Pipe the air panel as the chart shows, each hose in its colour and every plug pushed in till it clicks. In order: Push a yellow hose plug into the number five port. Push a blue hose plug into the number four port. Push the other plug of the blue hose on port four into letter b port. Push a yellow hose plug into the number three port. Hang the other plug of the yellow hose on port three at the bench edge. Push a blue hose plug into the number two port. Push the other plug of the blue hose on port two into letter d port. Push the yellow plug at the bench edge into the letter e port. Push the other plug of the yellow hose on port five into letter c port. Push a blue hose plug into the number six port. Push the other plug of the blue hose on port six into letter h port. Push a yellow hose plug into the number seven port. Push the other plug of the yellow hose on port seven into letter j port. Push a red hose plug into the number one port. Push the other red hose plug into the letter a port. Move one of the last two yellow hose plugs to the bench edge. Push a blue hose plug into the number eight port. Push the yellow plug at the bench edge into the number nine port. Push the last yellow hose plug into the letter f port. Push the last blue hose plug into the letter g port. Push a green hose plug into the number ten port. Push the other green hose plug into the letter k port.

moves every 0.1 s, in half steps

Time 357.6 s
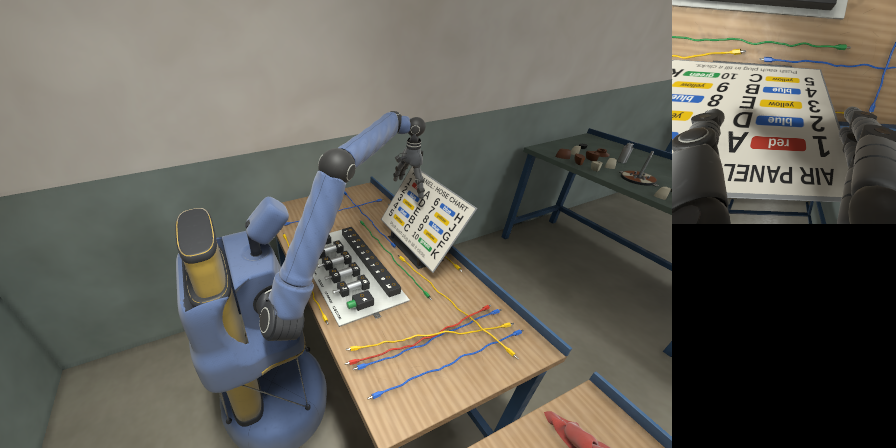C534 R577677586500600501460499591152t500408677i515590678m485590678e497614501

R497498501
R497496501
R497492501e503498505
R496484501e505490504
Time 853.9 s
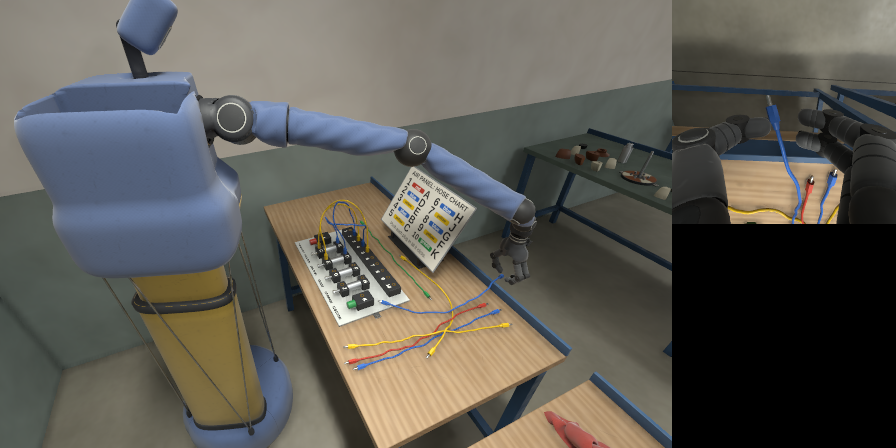C534 R664736501500600500539500408030t500473659i515526660m485526660e557602510

R489494504
R489484504
R491472500
R490462489
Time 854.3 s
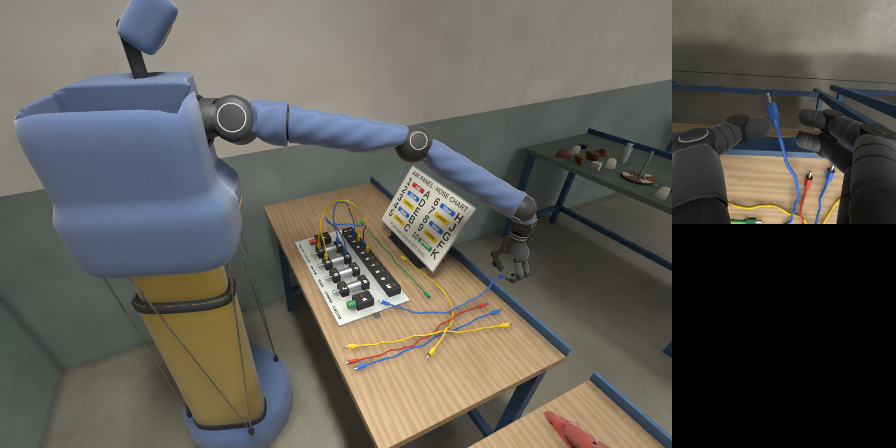C534 R664733501500600500539500408030t500473659i515526660m485526660e558598511

R488458474
R480466462500500500500
R478476458
R477488465
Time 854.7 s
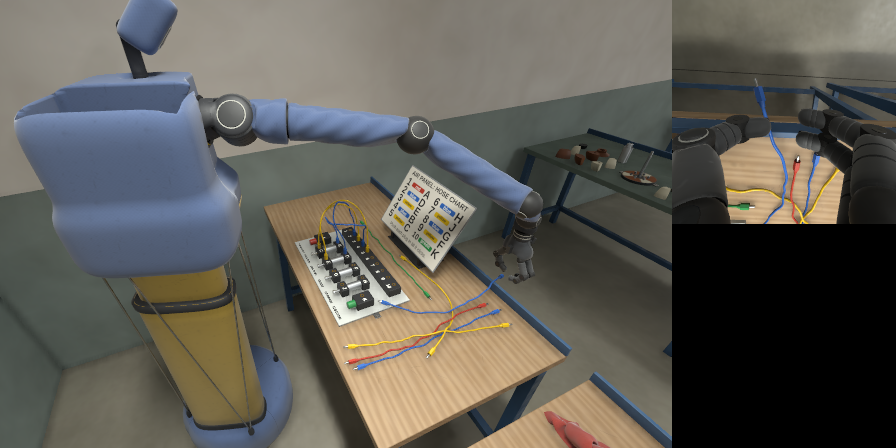C534 R662727492500600500539500408030t500473659i515526660m485526660e558592512

R481492475
R487496490
hold
R493498501
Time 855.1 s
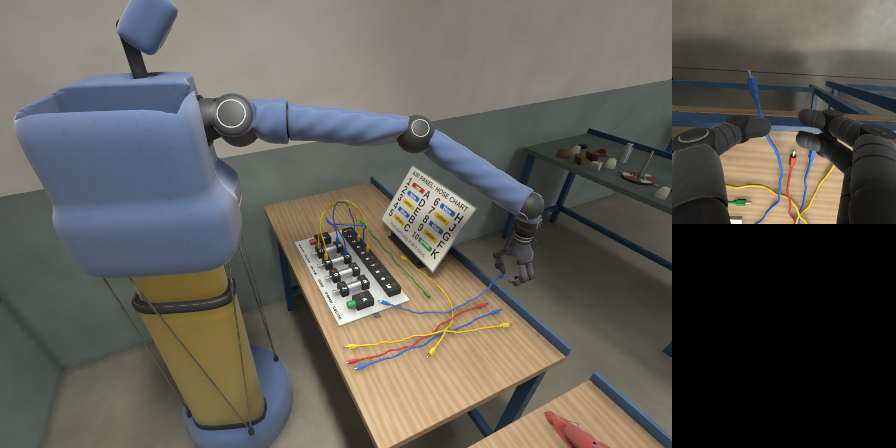C534 R661727490500600500539500408030t500473659i515526660m485526660e558591512

hold
hold
R494496504
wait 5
R491498505
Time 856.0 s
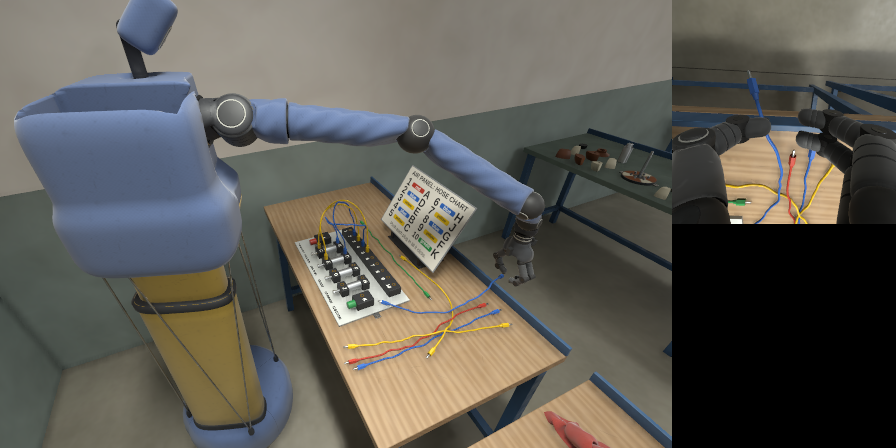C534 R661727490500600500539500408030t500473659i515526660m485526660e558591512

R490498506
hold
hold
hold
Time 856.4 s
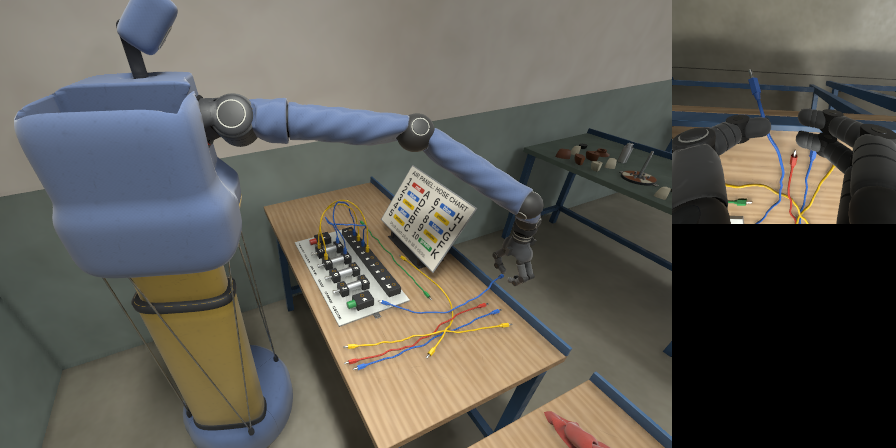C534 R660727490500600500539500408030t500473659i515526660m485526660e559590513

R502498519503498495500
R509500533508496488500
R511502543518494475500
R508506539526490464500
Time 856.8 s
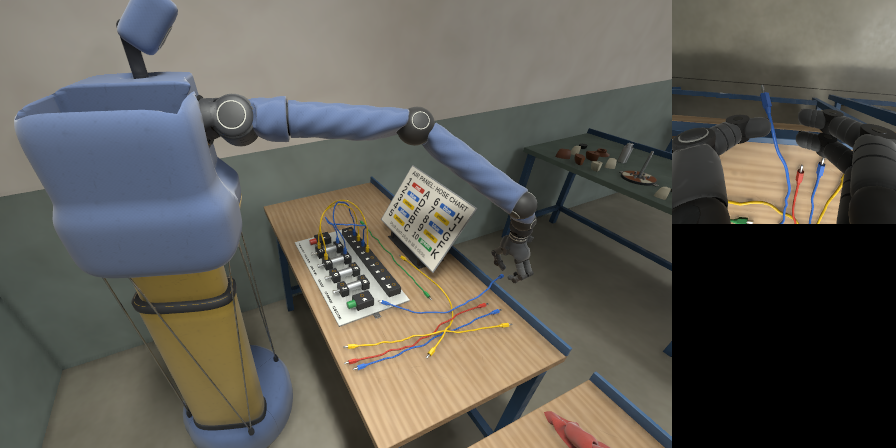C534 R663728497511599509542504410030t500473659i515526660m485526660e559586516

R508508539531488453500
R505516540534486447500
R502526534529488452500
R496534522520492467500
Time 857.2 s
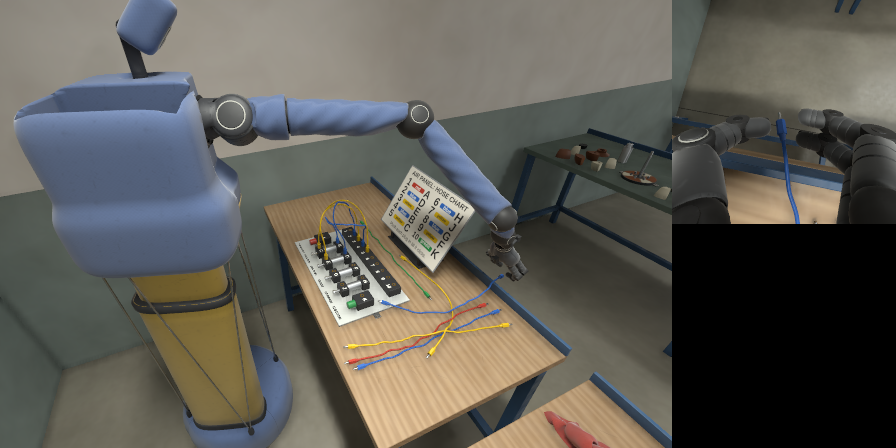C534 R666732506540586531552506415030t500473659i515526660m485526660e559582519

R493532510510498483500
R494516504
hold
hold
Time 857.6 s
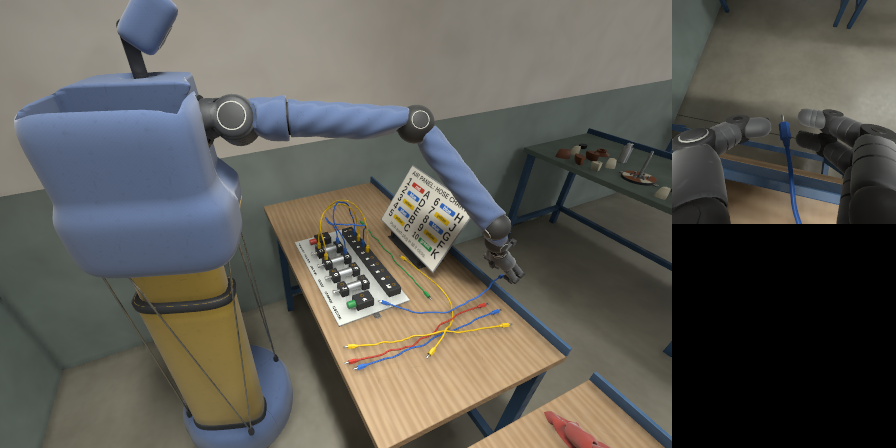C534 R665735507544583533552506415030t500473659i515526660m485526660e559585518

hold
hold
hold
R499498497
hold
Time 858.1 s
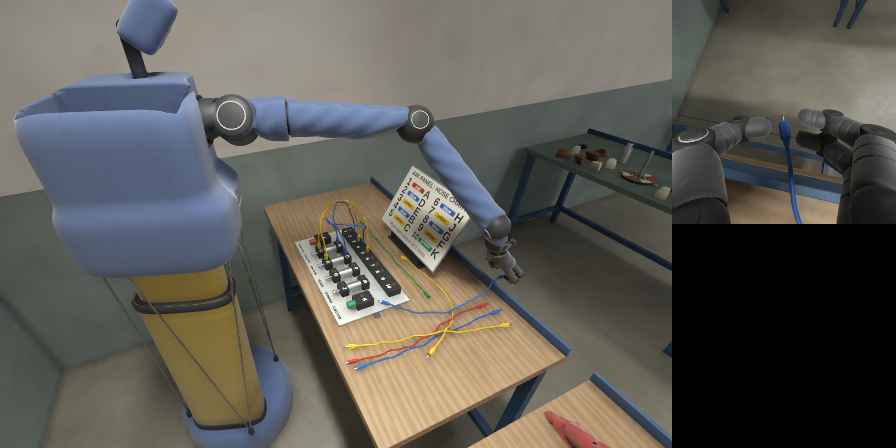C534 R665735507544583533552506415030t500473659i515526660m485526660e559585518

R499496497
hold
hold
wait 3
R494508499
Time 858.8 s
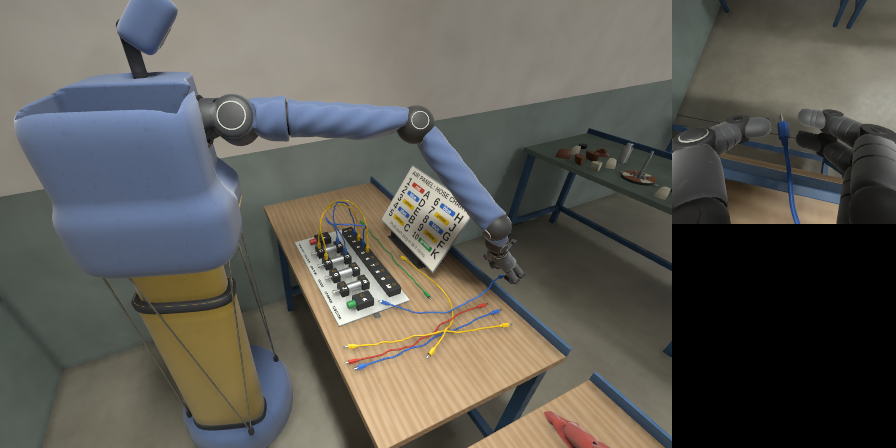C534 R665735506544583533552506415030t500473659i515526660m485526660e559585518

R490518498500498500500
R486524496
R486522496
R488518497
